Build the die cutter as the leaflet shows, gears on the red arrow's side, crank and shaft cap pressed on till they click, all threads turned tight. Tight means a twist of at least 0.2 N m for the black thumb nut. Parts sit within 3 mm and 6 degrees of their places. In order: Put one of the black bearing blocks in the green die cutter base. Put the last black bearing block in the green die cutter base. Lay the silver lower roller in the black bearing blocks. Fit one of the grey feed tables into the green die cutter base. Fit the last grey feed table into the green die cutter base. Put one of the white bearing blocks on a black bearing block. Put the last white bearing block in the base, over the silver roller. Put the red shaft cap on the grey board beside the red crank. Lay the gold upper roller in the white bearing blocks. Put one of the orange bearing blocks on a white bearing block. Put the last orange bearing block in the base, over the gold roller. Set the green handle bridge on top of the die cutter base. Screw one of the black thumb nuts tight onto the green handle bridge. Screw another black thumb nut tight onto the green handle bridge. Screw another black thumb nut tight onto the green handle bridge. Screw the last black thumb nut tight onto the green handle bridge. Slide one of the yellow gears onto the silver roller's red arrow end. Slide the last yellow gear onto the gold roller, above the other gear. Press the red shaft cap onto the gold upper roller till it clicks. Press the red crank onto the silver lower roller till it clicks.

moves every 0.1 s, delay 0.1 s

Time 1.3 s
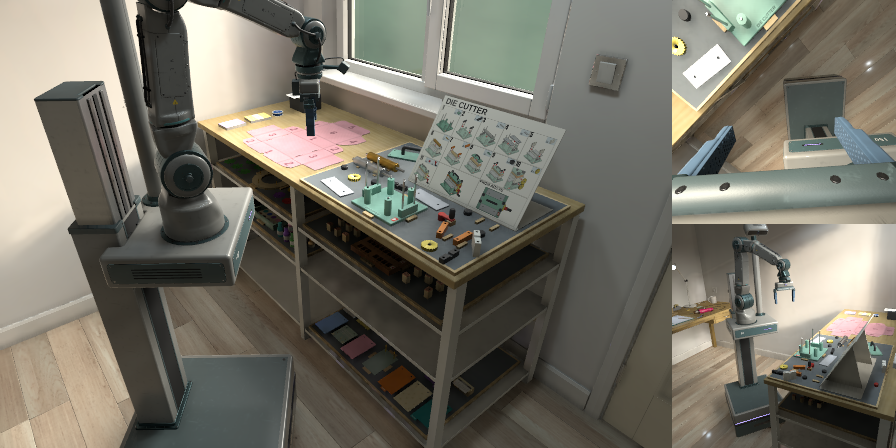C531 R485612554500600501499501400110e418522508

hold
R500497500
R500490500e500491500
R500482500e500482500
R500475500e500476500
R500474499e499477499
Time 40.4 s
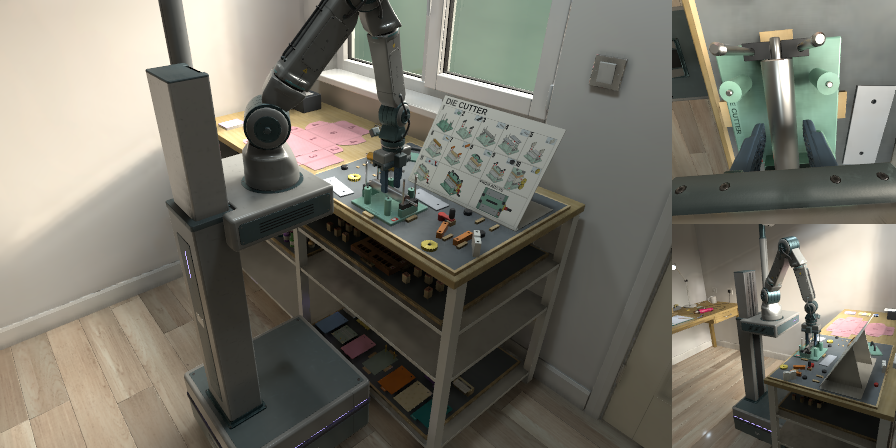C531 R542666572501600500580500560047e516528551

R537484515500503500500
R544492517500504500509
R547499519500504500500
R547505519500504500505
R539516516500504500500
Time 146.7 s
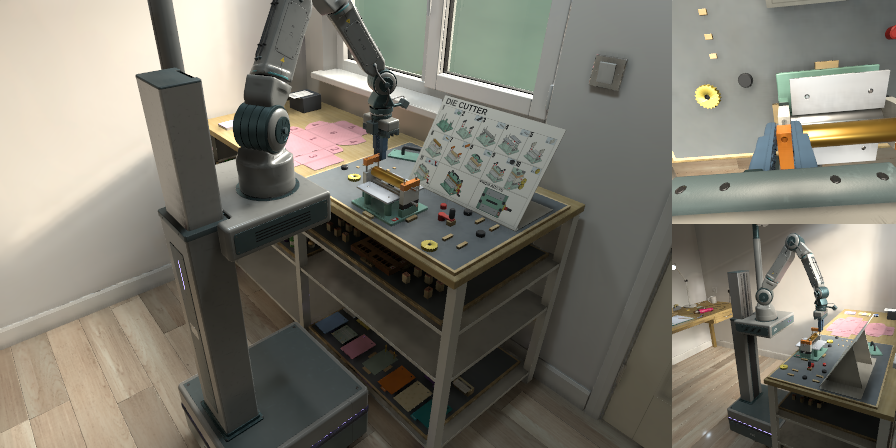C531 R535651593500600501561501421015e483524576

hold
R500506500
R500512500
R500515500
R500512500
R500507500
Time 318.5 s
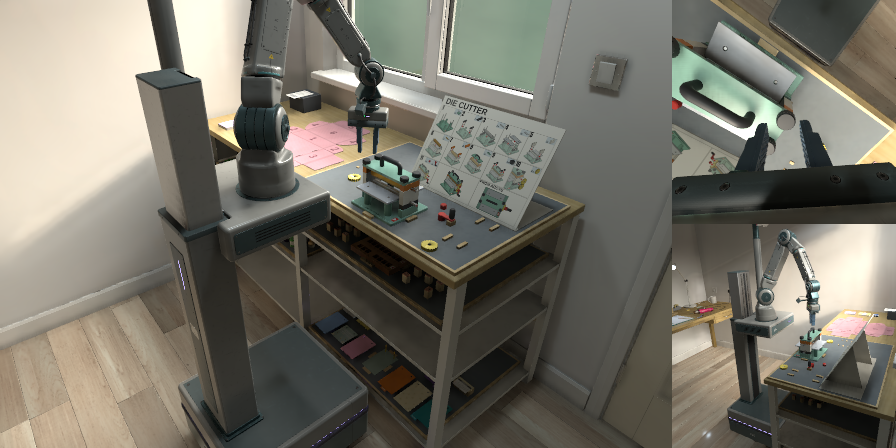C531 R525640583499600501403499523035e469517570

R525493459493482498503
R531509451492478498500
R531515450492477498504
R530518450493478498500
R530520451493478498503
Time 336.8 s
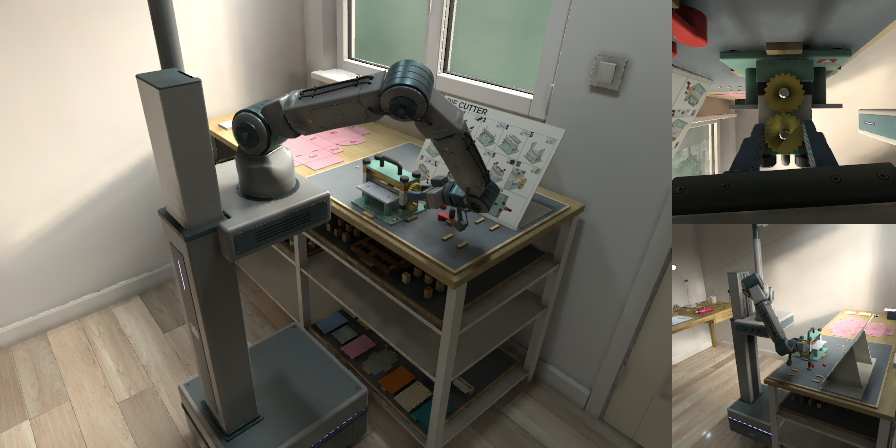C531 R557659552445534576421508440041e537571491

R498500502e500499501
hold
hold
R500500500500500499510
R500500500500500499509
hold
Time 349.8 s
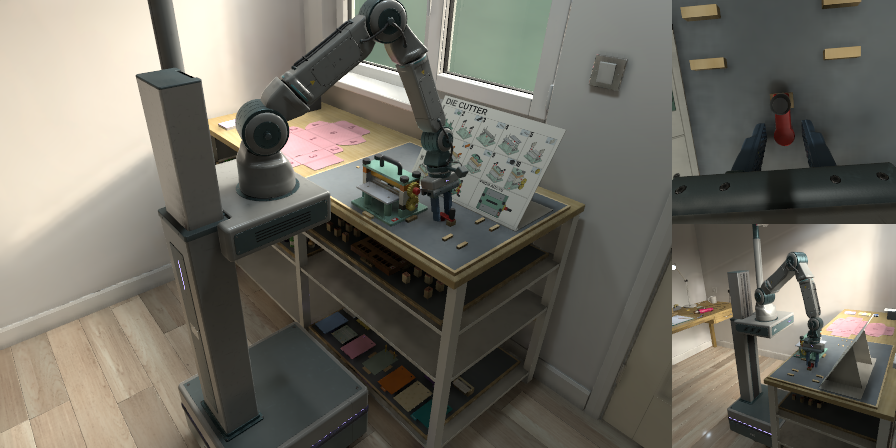C531 R579681552513598484421501439039e529547556

hold
R500500500
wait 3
R500489500
R499478499501500502500
R496476497509501508500e500483458
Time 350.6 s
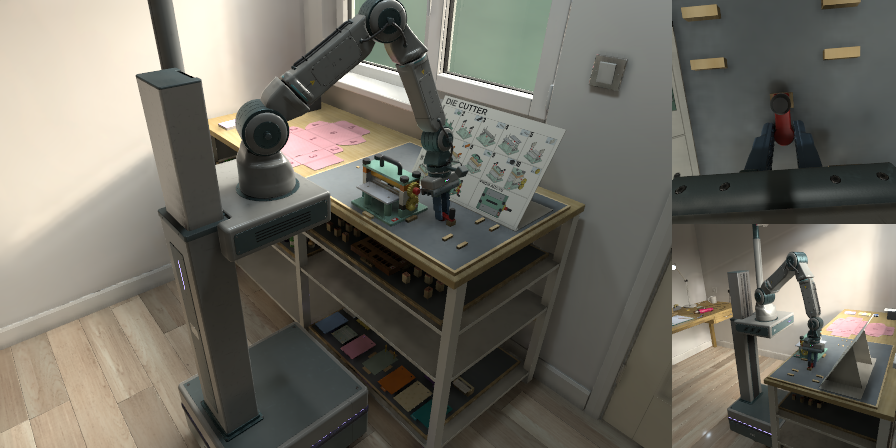C531 R579680552513598484421500439021e529547556

R492482494517501515500e509491434
R490490491525501522500e516504421
R487495492531500526500e520521415
R485499493535500528500
R486500491536500529500
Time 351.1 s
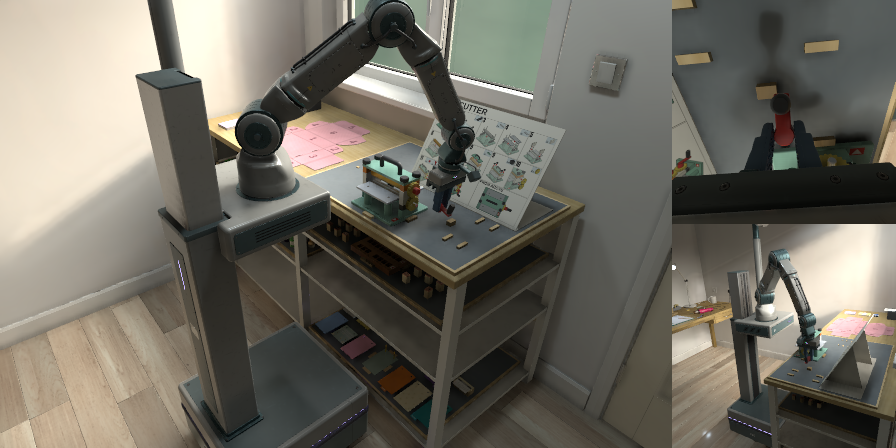C531 R574672549487598515421499439021e532545526

R486499491536501529500
R486498492535501529500
R484497493534500529500
R483497494534500528500
R483497499528500523500
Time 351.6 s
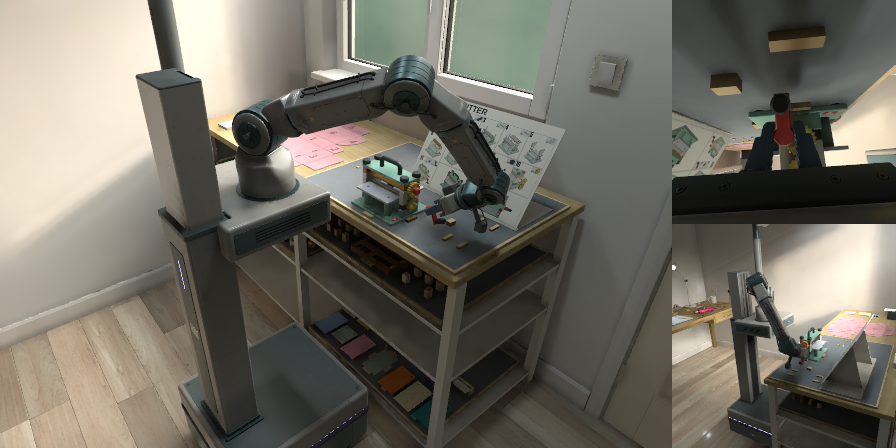C531 R567671545450556566421500439021e539574494

R484498504519500516500e501542484
R488499506510500509500
R494500503
hold
hold
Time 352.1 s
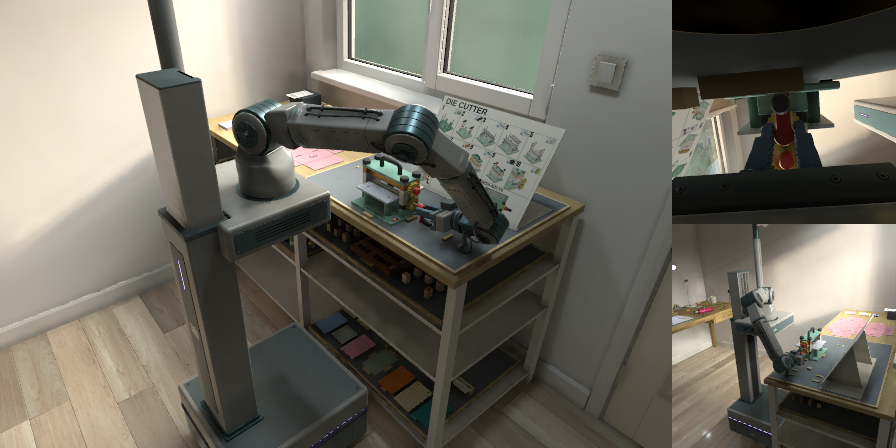C531 R561670546441521578420500439021e540593487

hold
R499500501
R498500503501500500500
R497500504
R496500505
R496500505
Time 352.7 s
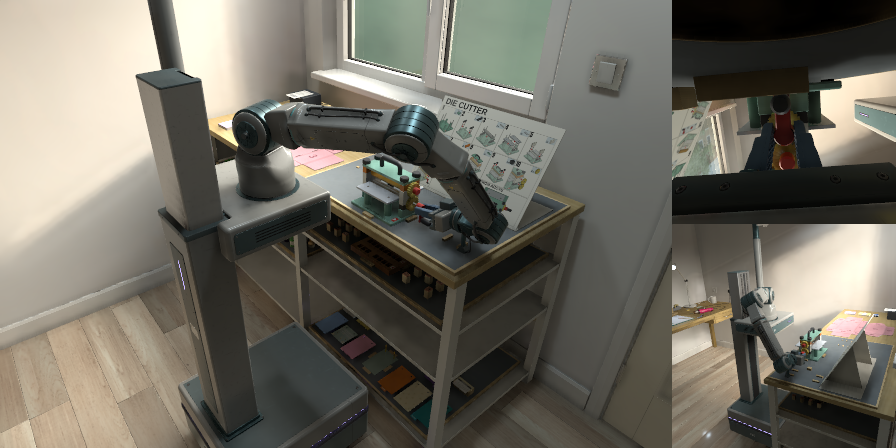C531 R560670547441520578421501439021e540593487

R496500505500500499500
R496500505
R496500504
R498500503
hold
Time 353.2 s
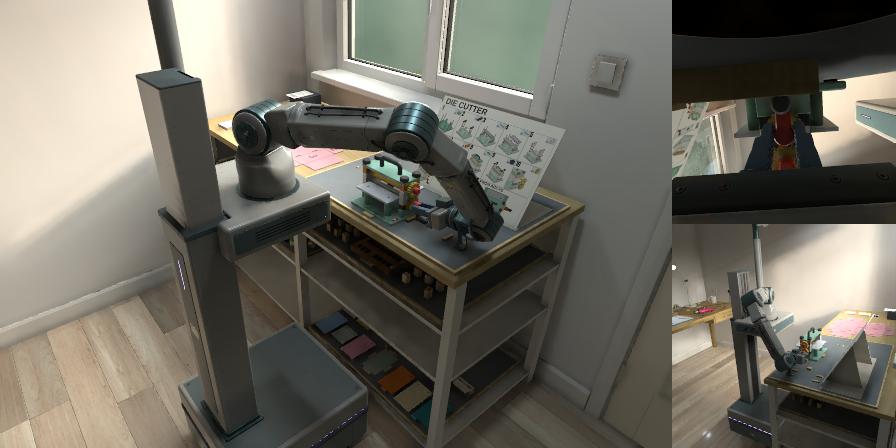C531 R559670550441521578421502439021e540591487

hold
R498500502
R496500504
R496500505
R495500505
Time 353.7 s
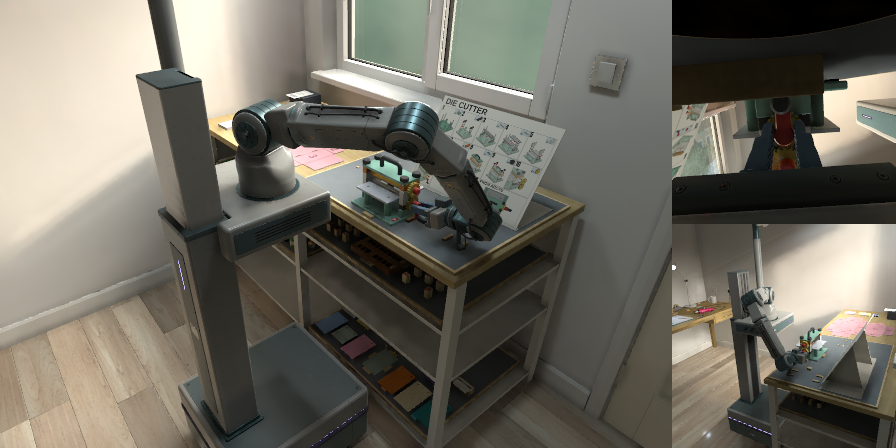C531 R558670550441521578420502439021e540591487

R495500505
hold
R496500506
hold
hold
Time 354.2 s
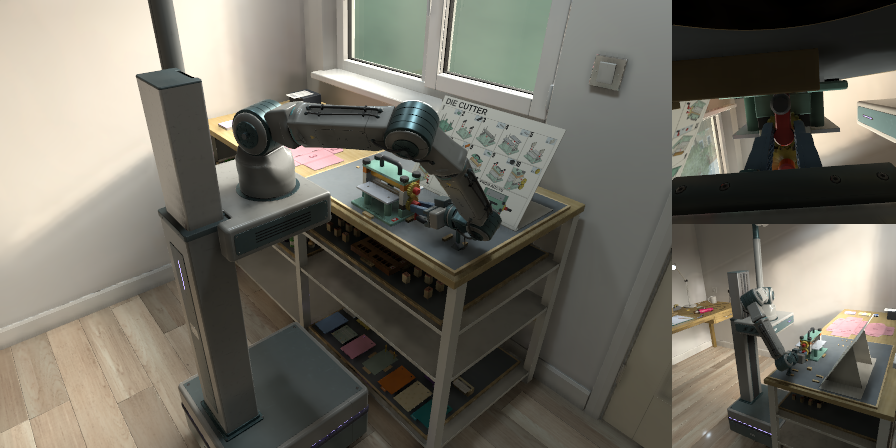C531 R558670550441521578420502440021e540590487

hold
R497500504
R499500502
R500500500
R502500498
R502500498
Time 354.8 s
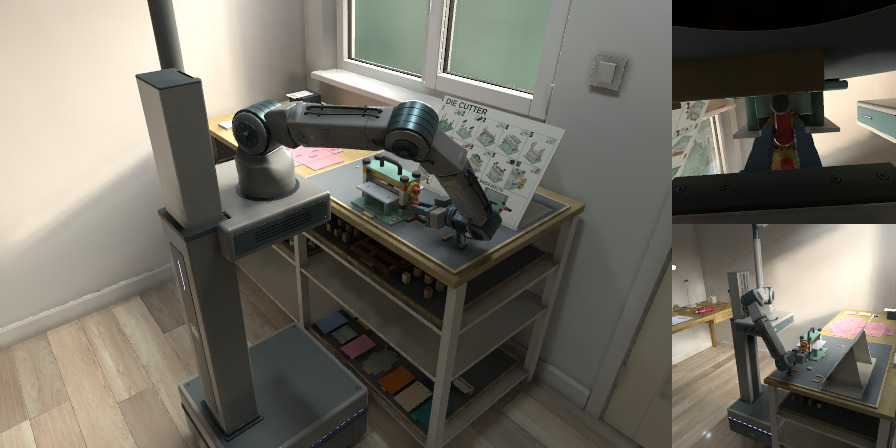C531 R558670550441521578420502439021e540591487

hold
R501500498
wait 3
R501500499
R500500500500500500510
R500500500500500500509
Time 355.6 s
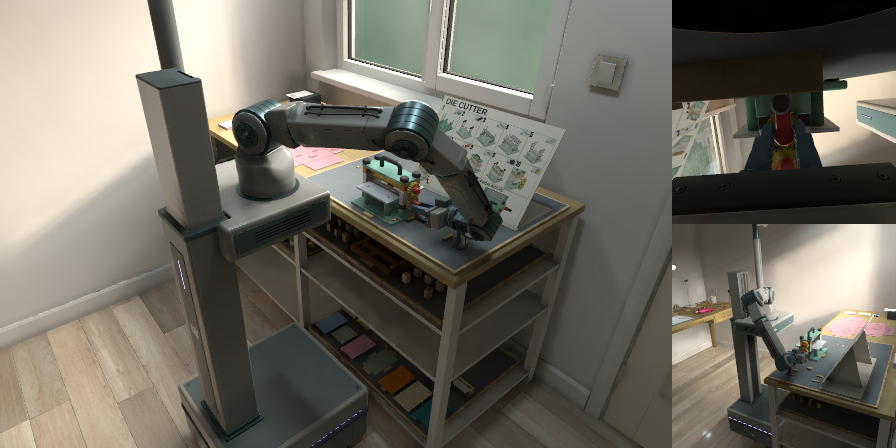C531 R558670550441521578420502439021e540591487

hold
hold
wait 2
R506500494
R512498486500500500507
R518491479
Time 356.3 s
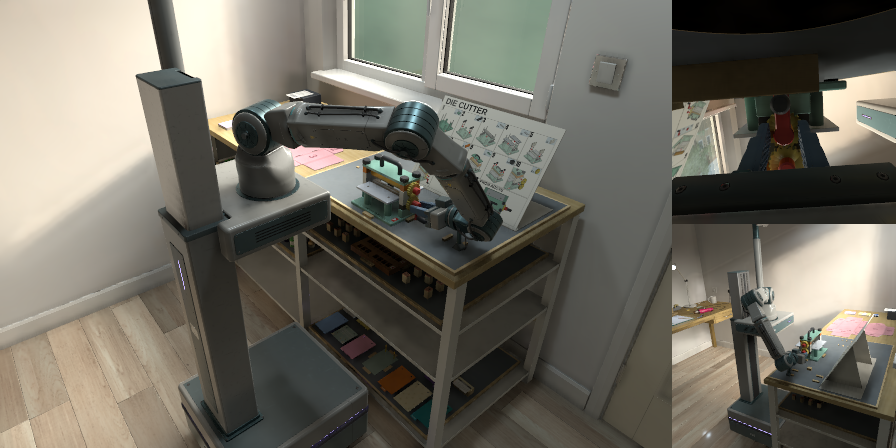C531 R559670549441521578420502439030e540591487

R520481476500500500510
R521471475
R520465476500500500509
R518464478e495487494
R516468481501500501504
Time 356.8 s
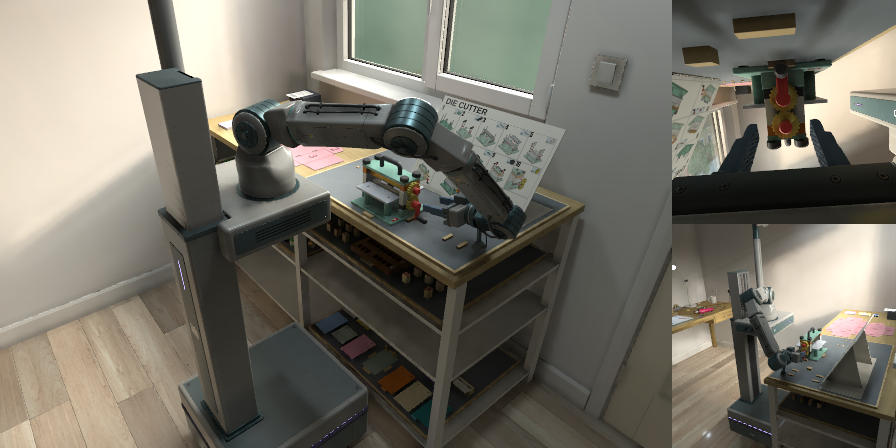C531 R568659537441521578420502439056e539588486

R513474485
R509481489
R504489494500500500500
hold
hold
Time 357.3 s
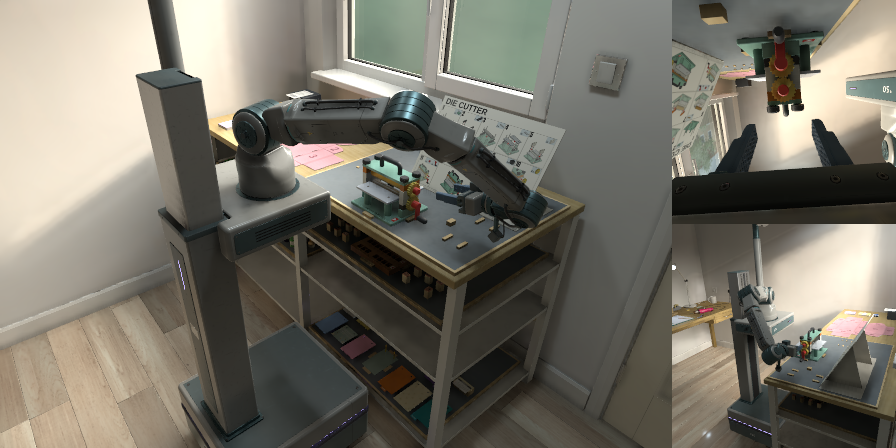C531 R573647530441520578420502439060e537584484

hold
hold
hold
hold
hold
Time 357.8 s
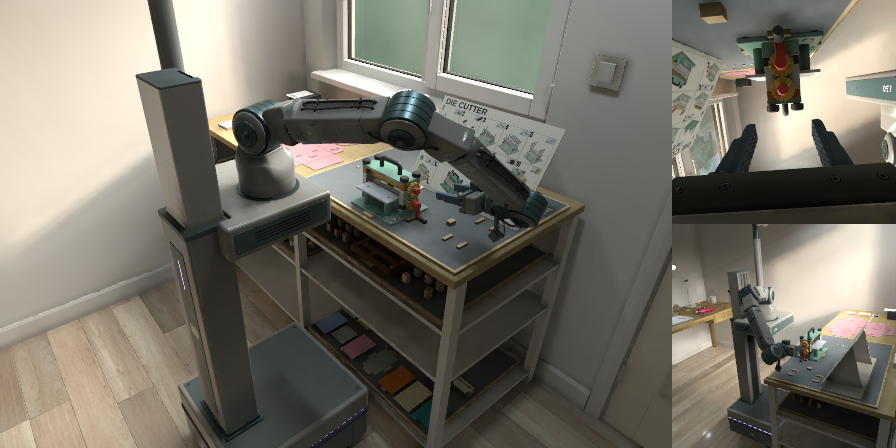C531 R573647530441520578420502439060e537584484

hold
hold
hold
hold
hold
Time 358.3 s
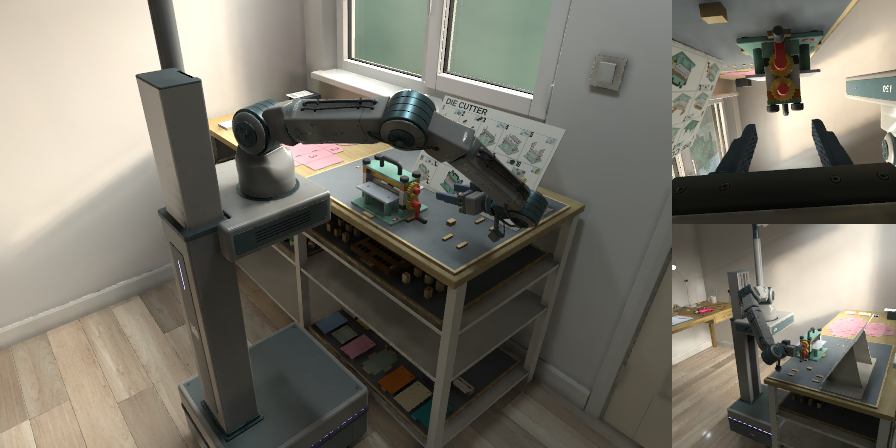C531 R573647530441520578420502439060e537584484

done
